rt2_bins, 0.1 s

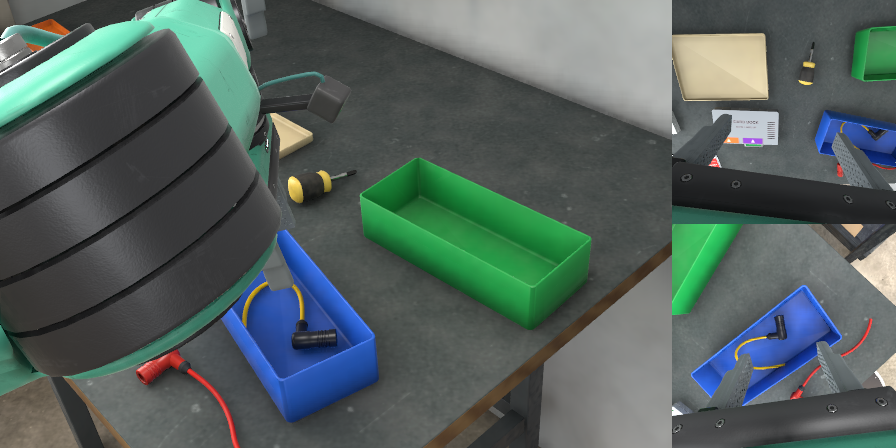R 578 -111 146, 17 -6 -98, -49 -87 -3, 70. L 680 173 247, 0 0 -100, 0 -100 0, 110. Camera 367 -678 627, 34 72 -61, 86 -50 -10

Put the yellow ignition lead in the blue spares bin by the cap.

1 128 128 128 128 128 128 93 128 128 128 128 128 128 0
